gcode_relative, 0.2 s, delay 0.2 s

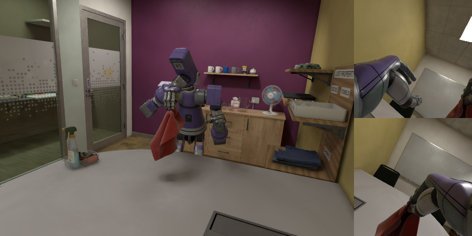R 659 -12 422, 52 3 -86, 85 -18 50, 0, tips 14 40 125, 21 51 126, 4 51 127, -13 47 121. L 544 180 354, 79 -61 5, -47 -66 -59, 38, tips 15 -20 124, 21 -73 125, 4 -73 125, -12 -74 122. Base. Camera 1701 199 617, -96 -17 -22, -18 98 4

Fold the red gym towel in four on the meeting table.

T2 G91 G1 X0.0 Y0.0 Z0.0 A0.0 B0.0 C0.0 S38.2
M100 (base) 0.0 0.2 0.1
